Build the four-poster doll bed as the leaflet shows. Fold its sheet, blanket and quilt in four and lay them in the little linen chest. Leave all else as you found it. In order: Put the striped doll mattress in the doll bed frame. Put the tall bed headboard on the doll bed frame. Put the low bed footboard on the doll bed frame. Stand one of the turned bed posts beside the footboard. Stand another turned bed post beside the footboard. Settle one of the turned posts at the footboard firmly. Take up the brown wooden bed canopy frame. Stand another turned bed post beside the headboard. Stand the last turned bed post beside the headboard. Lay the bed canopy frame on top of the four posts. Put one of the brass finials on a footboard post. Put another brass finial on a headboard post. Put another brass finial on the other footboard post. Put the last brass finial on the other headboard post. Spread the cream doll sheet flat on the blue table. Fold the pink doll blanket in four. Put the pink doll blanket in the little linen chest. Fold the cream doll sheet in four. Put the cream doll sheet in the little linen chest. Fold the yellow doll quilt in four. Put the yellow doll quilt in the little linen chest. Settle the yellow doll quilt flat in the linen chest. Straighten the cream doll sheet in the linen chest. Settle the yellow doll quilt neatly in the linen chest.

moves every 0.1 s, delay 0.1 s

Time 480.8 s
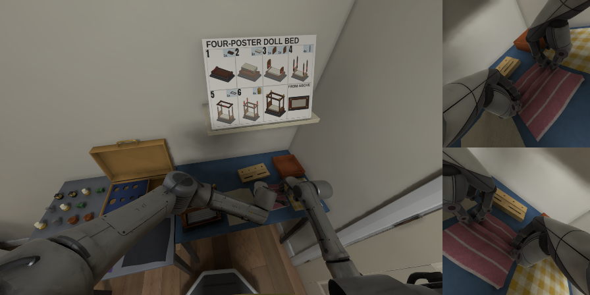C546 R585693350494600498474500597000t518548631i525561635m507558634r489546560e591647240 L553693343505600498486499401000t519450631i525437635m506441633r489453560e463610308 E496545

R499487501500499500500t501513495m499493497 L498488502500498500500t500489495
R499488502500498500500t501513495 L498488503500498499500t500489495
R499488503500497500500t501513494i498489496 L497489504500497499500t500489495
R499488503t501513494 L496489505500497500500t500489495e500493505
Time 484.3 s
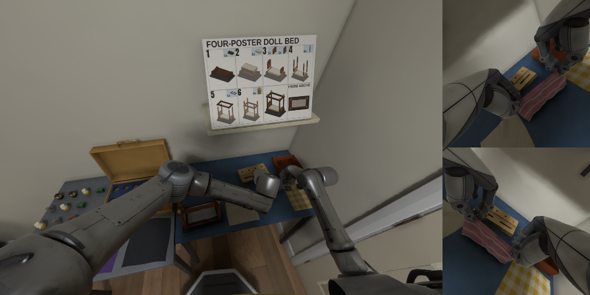C546 R584678356493600502471496595000t518548631i525561635m507558634r489546560e595644246 L551678351506600503498504400000t519450631i525437635m506441633r489453560e462604313 E496545

R501501491502500500500t501514494 L500501490502500500500t500489495
R501500490t501514494 L500501489502500500500t500489495
R502500488502500501500t501513494 L500500488t500489495
R502500487t501513494 L501500488502500500500t500489495
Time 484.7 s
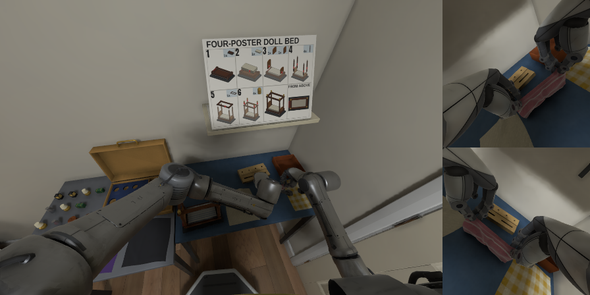C546 R585679352493600504471494595000t518548631i525561635m507558634r489546560e595645241 L552679348506600506498506400000t519450631i525437635m506441633r489453560e462606311 E496545

R501500487502500500500t501514494e497502488 L501500488t500489495e503501498
R501500488502500500500t501514494 L500501487502500500500t500489495
R501501488502500500500t501514494 L500501487t500489495
R501501488502500500500t501513494 L500502488502500500500t500489495
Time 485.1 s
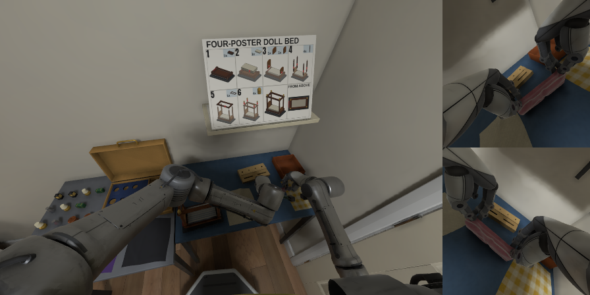C546 R585679348492600506471492595000t518548631i525561635m507558634r489546560e594645235 L553679343506599508498508400000t519450631i525437635m506441633r489453560e463607311 E496545

R502502488502500500500t501513494 L501502488502500501500t500489495
R502503488502500501500t501514494 L501503488502500501500t500489495
R502504489502500501500t501514494 L501504489502500500500t500489495
R501505489502500500500t501514494 L500505489502500500500t500489495
